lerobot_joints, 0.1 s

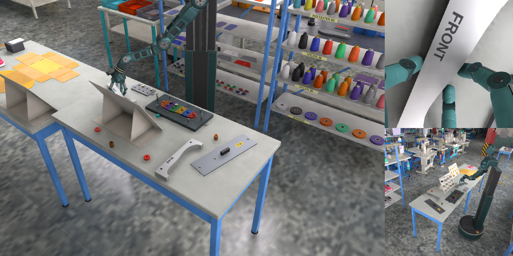R joints 72 36 42 19 -40 151, 267 -511 27, 0 0 -100, -60 80 0, 43, tips 0 -45 153, 18 11 155, -20 11 156. Torso joints 822. Base. Camera 2080 200 1204, -78 -10 -62, -11 99 -1
{"j1.pos": 72.3, "j2.pos": 35.7, "j3.pos": 41.7, "j4.pos": 18.8, "j5.pos": -40.3, "j6.pos": 150.8, "grip.pos": 29, "thumb_x.pos": 0.0, "thumb_y.pos": -45.2, "thumb_z.pos": 152.7, "index_x.pos": 18.3, "index_y.pos": 10.6, "index_z.pos": 154.8, "middle_x.pos": -19.8, "middle_y.pos": 11.5, "middle_z.pos": 155.8, "t1.pos": 821.5, "forward.pos": 0.0, "left.pos": 0.0, "turn_left.pos": 0.0}

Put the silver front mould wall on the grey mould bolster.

{"j1.pos": 72.3, "j2.pos": 35.6, "j3.pos": 41.9, "j4.pos": 18.8, "j5.pos": -40.4, "j6.pos": 150.8, "grip.pos": 17, "thumb_x.pos": 0.0, "thumb_y.pos": -41.9, "thumb_z.pos": 151.7, "index_x.pos": 10.0, "index_y.pos": 6.2, "index_z.pos": 152.2, "middle_x.pos": -9.0, "middle_y.pos": 5.5, "middle_z.pos": 152.4, "t1.pos": 821.5, "forward.pos": 0.0, "left.pos": 0.0, "turn_left.pos": 0.0}
